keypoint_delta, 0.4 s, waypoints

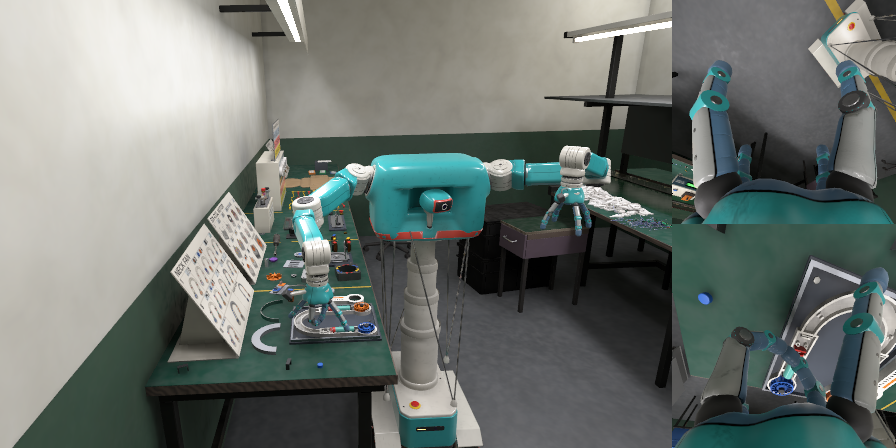R -63 649 1148, 0 100 0, 42 0 91, 0, tips 0 -5 110, 90 0 114, 0 5 110, -86 0 116. L 715 444 1371, 0 100 0, -100 0 -4, 126, tips 0 73 123, 73 0 123, 0 -73 123, -73 0 123. Base. Camera 1516, -1 30 96, 100 2 0

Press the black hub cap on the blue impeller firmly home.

R542501511480499482488500523t500487501i506500495m500513501r491500494 L500500500t500500500 B500500500
